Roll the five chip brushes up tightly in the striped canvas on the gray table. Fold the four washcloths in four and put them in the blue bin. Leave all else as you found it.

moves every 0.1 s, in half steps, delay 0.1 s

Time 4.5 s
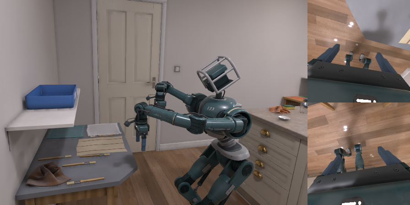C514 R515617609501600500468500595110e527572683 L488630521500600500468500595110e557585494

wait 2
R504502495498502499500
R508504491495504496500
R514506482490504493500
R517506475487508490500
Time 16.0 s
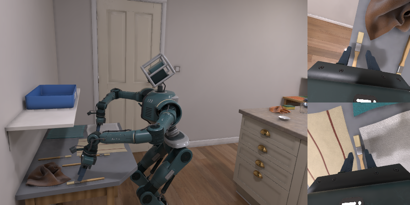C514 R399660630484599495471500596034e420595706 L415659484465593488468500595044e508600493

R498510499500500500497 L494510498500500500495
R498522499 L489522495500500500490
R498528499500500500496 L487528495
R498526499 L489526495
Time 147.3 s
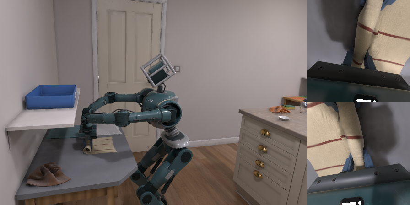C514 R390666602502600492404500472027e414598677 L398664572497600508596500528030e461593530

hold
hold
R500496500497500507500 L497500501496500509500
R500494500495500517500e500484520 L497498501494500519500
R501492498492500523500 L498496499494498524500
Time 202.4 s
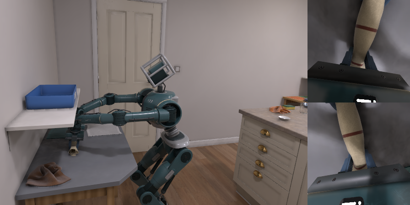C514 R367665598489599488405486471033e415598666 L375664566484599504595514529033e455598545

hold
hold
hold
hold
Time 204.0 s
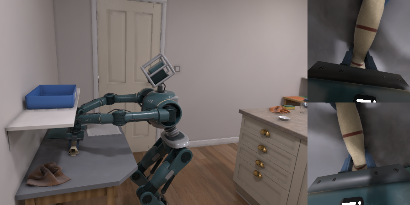C514 R367665598489599488405486471033e415598666 L375664566484599504595514529033e455598545

hold
hold
hold
hold
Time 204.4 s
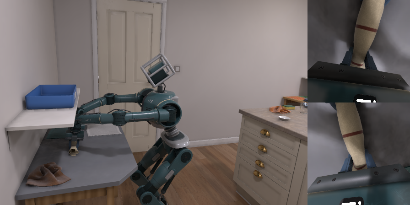C514 R367665598489599488405486471033e415598666 L375664566484599504595514529033e455598545

hold
hold
hold
hold
hold
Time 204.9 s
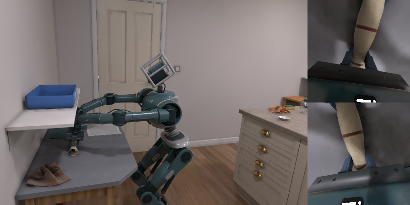C514 R367665598489599488405486471033e415598666 L375664566484599504595514529033e455598545

hold
hold
hold
hold
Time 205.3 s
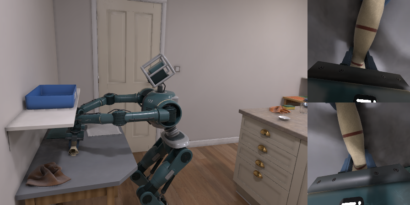C514 R367665598489599488405486471033e415598666 L375664566484599504595514529033e455598545

hold
hold
hold
hold
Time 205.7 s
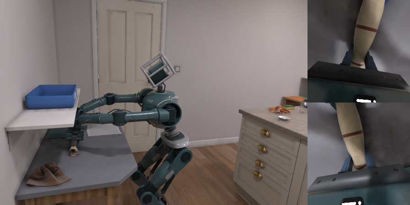C514 R367665598489599488405486471033e415598666 L375664566484599504595514529033e455598545

hold
hold
hold
hold
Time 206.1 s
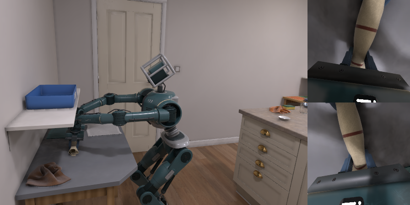C514 R367665598489599488405486471033e415598666 L375664566484599504595514529033e455598545

hold
hold
hold
hold
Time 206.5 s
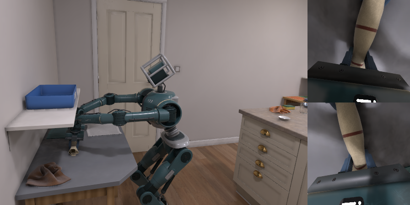C514 R367665598489599488405486471033e415598666 L375664566484599504595514529033e455598545

hold
hold
hold
hold
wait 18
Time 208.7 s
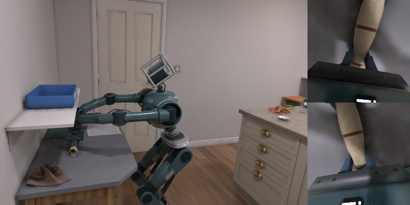C514 R367665598489599488405486471033e415598666 L375664566484599504595514529033e455598545

hold
hold
hold
hold
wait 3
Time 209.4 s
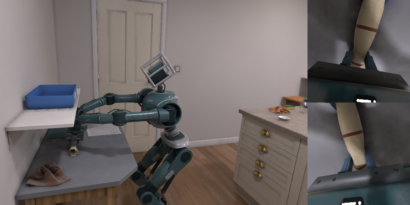C514 R367665598489599488405486471033e415598666 L375664566484599504595514529033e455598545

hold
hold
hold
hold
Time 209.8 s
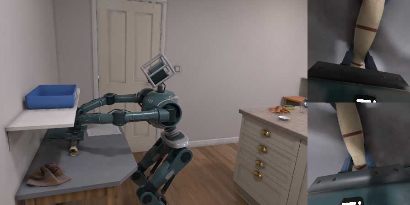C514 R367665598489599488405486471033e415598666 L375664566484599504595514529033e455598545

hold
hold
hold
R500500500500500500505 L500500500500500500505
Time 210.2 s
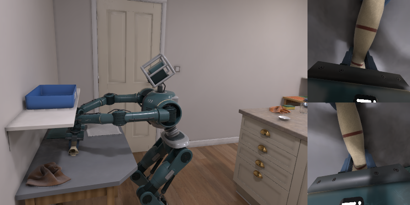C514 R367665598489599488405486471033e415598666 L375664566484599504595514529033e455598545

hold
hold
hold
hold
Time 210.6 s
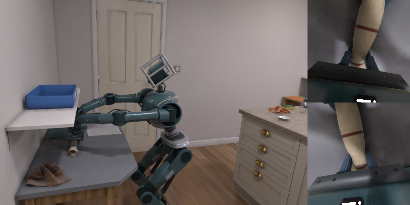C514 R367665598489599488405486471038e415599666 L375664566484599504595514529038e455598545

hold
hold
hold
hold
hold
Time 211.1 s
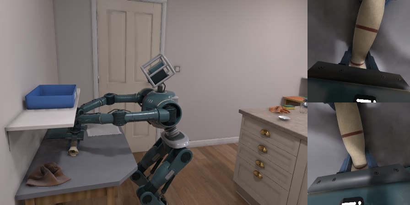C514 R367665598489599488405486471038e415599666 L375664566484599504595514529038e455598545

hold
hold
hold
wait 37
R500500500500500500505 L500500500500500500505
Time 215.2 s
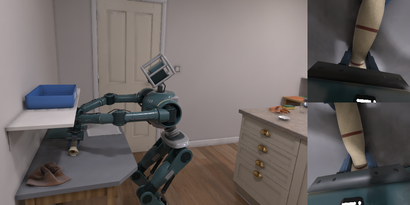C514 R367665598489599488405486471038e415598666 L375664566484599504595514529038e455598545

hold
hold
hold
hold
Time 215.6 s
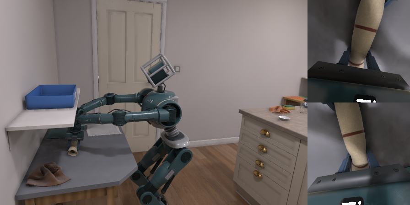C514 R367665598489599488405486471043e415598666 L375664566484599504595514529043e455598545

hold
hold
hold
hold
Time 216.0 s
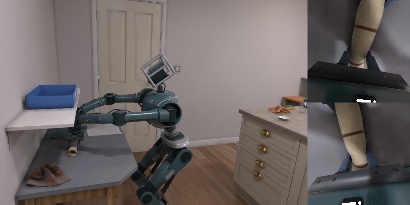C514 R367665598489599488405486471043e415598666 L375664566484599504595514529043e455598545

hold
hold
hold
hold
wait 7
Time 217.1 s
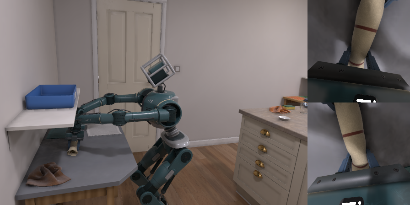C514 R367665598489599488405486471043e415598666 L375664566484599504595514529043e455598545

hold
hold
hold
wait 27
R500500500500500500505 L500500500500500500505
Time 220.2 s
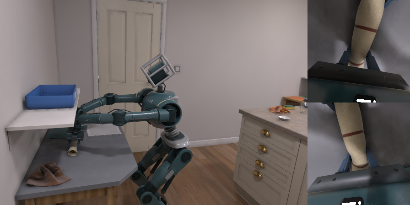C514 R367665598489599488405486471043e415598666 L375664566484599504595514529043e455598545

hold
hold
hold
R500500500500500500507 L500500500500500500507
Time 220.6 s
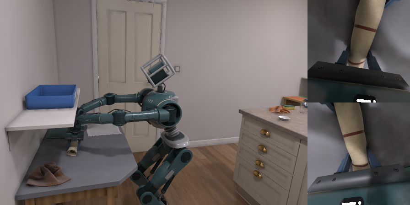C514 R367665598489599488405486471048e415598666 L375664566484599504595514529048e455598545

hold
R500498500500500500507 L500498500500500500507
hold
R500496500 L500496500
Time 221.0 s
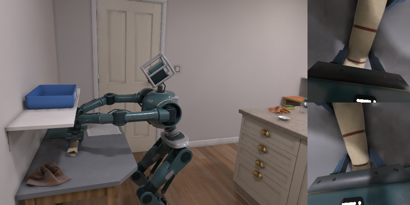C514 R367665598489599488405486471062e415598666 L375664566484599504595514529062e455598545

R502488501498500506500 L500488500498500506500
R504476502495500511504 L502476501495500511504
R504470502496500514500 L504470500496500514500
R504470502496500514500e498472525 L504470500496500514500e513466469
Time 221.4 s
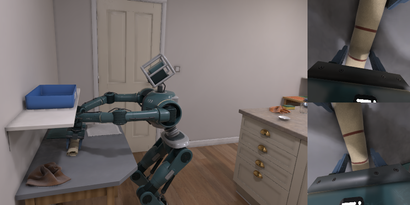C514 R367662598484598486406481471066e414597669 L375660567479598502594520528066e456595542

R508472501495500517500 L506472501495500517500
R510470502493500521500 L510472502493500521500
R514472504493500521500 L512472503493500521500
R516472503494500519500 L514472502493500521500
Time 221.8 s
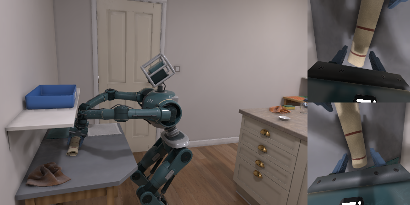C514 R369655598471594482410467472066e414591676 L377654567466594498590533527066e459588534

R530476506496500514500 L529474508496500514500
R544480510497500507500 L544478510499500506500
R551480513498500504500 L550480510498500504500e524468475
R552480511e505478524 L552480511e525466478
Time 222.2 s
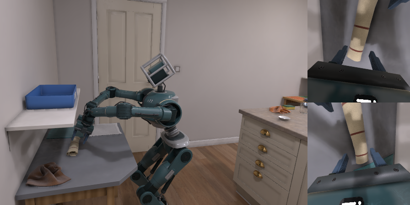C514 R376650600462590479413458474066e415587683 L384649568458590496587542526066e464582528

R552478511499500502500 L552478511499500502500e525468478
R550480510 L548480510499500502500
R531490509 L530488506
R510498502502500501500 L510496502500500500500
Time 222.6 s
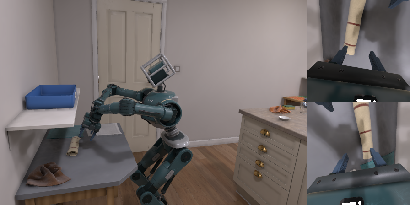C514 R387646602461590478414456474066e416583688 L395645571456589495586544526066e469575523

hold
R500500500500500500500
hold
hold
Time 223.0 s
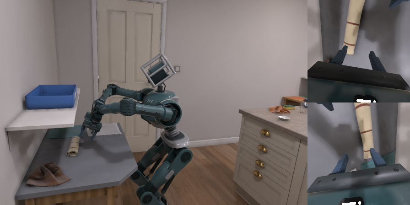C514 R387646602461589479414456474066e416583688 L395644571456589495586544526066e470575522

B500498500
B500494500
B500489500
B500485500
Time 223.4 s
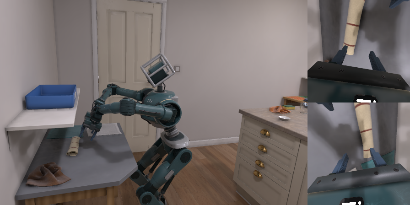C514 R386646604461590479414456474066e416583689 L394644572456589495586544526066e469575523

B500481500
B500477500
B500473500
B500470500
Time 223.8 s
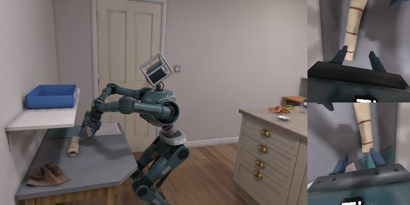C514 R384646612461590479414456474066e413583696 L392644580456590495586544526066e467575531

B500467500
B500465500
B500464500
B500463500
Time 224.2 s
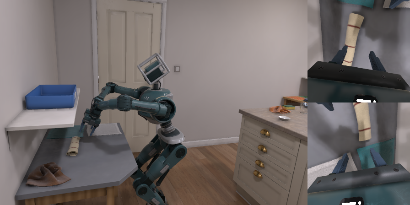C514 R379646625461590479414456474066e409583709 L387644594456590495586544526066e462575544

B500462500
B500461500
B500462500
B500463500
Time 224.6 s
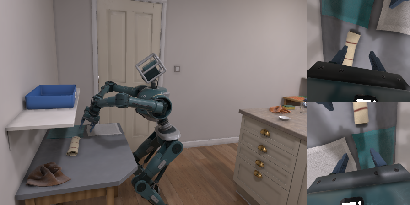C514 R373646641461590479414456474066e403583725 L381644609456590495586544526066e457575559

B500464500
B500466501
B500469501
B500472500
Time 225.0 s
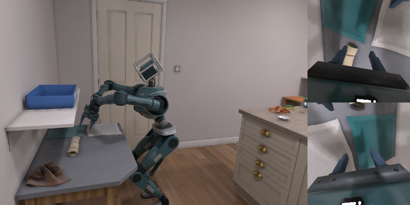C514 R369646655461590479414456474066e398583739 L377644624456590495586544526066e452575574

B500475500
B500479500
B500483500
B500487500
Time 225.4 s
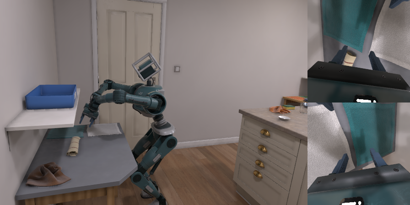C514 R365646665461590479414456474066e394583750 L373644633456590495586544526066e448575584

B500491500
hold
hold
hold
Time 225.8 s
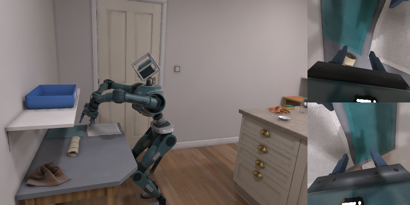C514 R364646668461590479414456474066e393583753 L372644636456590495586544526066e447575588

hold
hold
R533500520505500493497 L540500508499498491497
R564502543510500487500 L579500518500498485500
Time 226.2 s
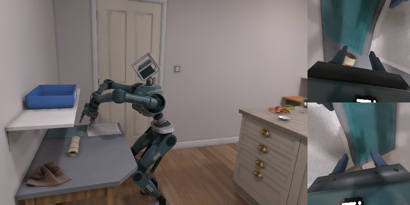C514 R365646668461590479414457474066e393583753 L373644636456590495586543526066e447575588

R579500553511502485500 L596498524502498481500
R579500553512502483497 L595500523500498478497e515480491
R578502551512500483500 L595502521500498478500e512478497
R578502551512500483497 L597500522500496480497
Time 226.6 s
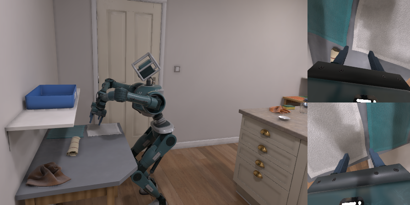C514 R381646679472595487409469471060e395581760 L393644641469595495591531528060e450572585

R579502553512502483500e511490526 L595500521500496480500
R578502553512502483497e511490526 L593502522500498478497
R572516546510500482500e508500523 L583514520502500481500
R566528539507500483497 L571528517503500484497
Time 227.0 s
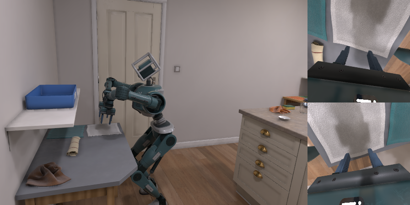C514 R398646689483598494406482470054e397580766 L413645646483598495594518530054e453569584

R564536538507500483500 L565536517505500483500
R564536538507500483497 L564536518507500483497
R564536538504500484500 L565536517506500485500e494516499
R559536534504500486497 L561536515504500486497e491512505
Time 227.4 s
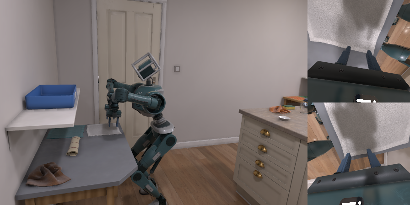C514 R412654697495600498405495470048e398583770 L427652649495600499595505530048e452572583

R544538525504500491500 L544538514502500490500
R525538513502500496497 L527538509502500496497
R510524502 L511524505
R504508500500500500497 L504508502500500500497
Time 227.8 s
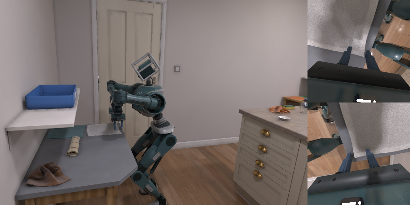C514 R420661702500600500405500470042e398588772 L436660652500600500595500530042e450575584

hold
hold
R497508497 L496506498
R494514493 L494514498
R493518491 L494518498
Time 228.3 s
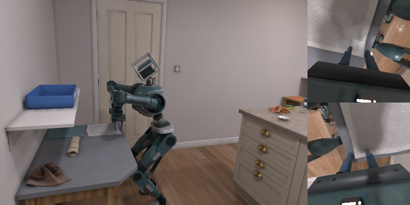C514 R420662702500600500405500470039e398589771 L435660652500600500595500530039e449576585

R495516491 L496518498
R497514497 L498514499
R498510499 L500510500
R498508499500500500497 L500508500
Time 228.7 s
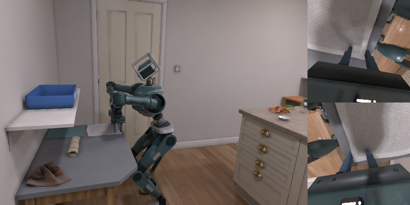C514 R419666700500600500405500469039e397591770 L435664651500600500595500530039e448579585

R498510499 L500508500500500500497
L500506500500500500496
L500506500500500500509
hold
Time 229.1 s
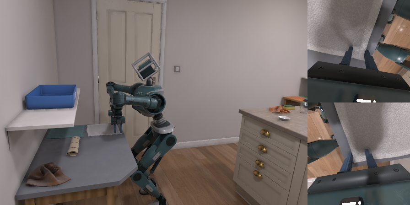C514 R419666700500600500405499469037e397591769 L434665651500600500595500530035e448579585

hold
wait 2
R498508499501500498495 L498504499501500498494
R496508498 L496504498
R494508499500500500494 L494506498500500500494
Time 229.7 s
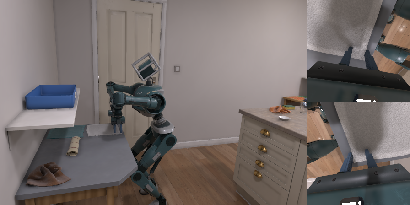C514 R419666700500600500405500470036e397591769 L434665651500600500595500530037e448579585

R492508499 L494504498500500500494
R492508499 L493504497
R492506499 L493506497499500497494
R494506499501500498494 L493504495
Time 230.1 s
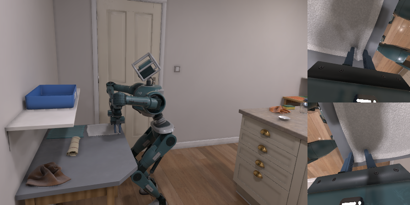C514 R418666700499600500405499470031e397591769 L433665651500600500595500530026e448579585

R492506499 L495504496500500500494
R494506499500500500494 L493504497
R494506499 L494504498500500500495
R496506500500500500494e500494496 L494504498
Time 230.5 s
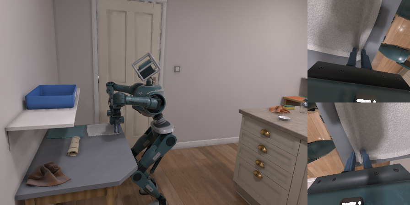C514 R416666699500600500405500469019e397591769 L432665651500600500595500530014e448579584

R494504499e500494496 L496504498500500500497
R494504499501500498495 L494504498
L494504498498500499497
R498504499500500500497
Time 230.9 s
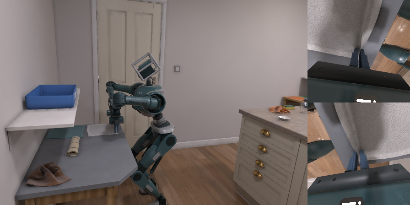C514 R415666699500600500405500469008e397590769 L431665650500600500595500530005e448579584

hold
hold
R500502500 L499500497
R498494499502500496497 L497492497502500496504
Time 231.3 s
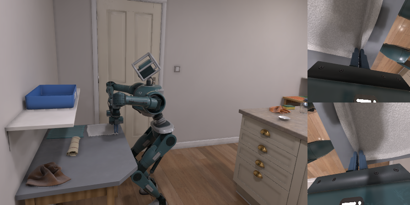C514 R415666699500600500405500469005e397590769 L431665650500600500595500530004e448579585

R496484500502500494500 L494482498502500494500
R494478499502500494500 L494476498503498493500
R494478499502500494504 L494476498502498494500
R496486498 L496484498502500496500
